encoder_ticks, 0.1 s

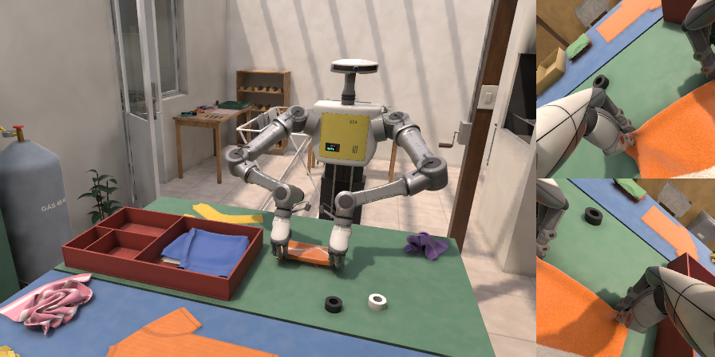R joints 56 41 -71 99 44 -74 72, 662 -132 838, -24 0 -97, 97 0 -24, 0, tips 17 38 134, 25 51 135, 6 52 136, -11 51 132. L joints 70 36 -88 96 49 -67 86, 661 57 839, -24 0 -97, -97 0 24, 0, tips 16 -37 134, 25 -52 135, 2 -52 135, -11 -50 131. Torso joints 749. Base. Camera 1872 161 1595, -90 -27 -34, -29 96 2
2683,2517,1246,3175,2549,1206,2865,0,17,38,134,25,51,135,6,52,136,-11,51,132,2842,2457,1046,3144,2609,1281,3027,0,16,-37,134,25,-52,135,2,-52,135,-11,-50,131,749,0,0,2048

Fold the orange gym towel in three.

2683,2517,1246,3175,2549,1206,2865,0,20,68,121,20,37,128,6,44,131,-11,54,132,2842,2457,1047,3142,2610,1282,3025,0,20,-71,119,20,-33,126,5,-42,129,-11,-51,132,749,0,0,2048
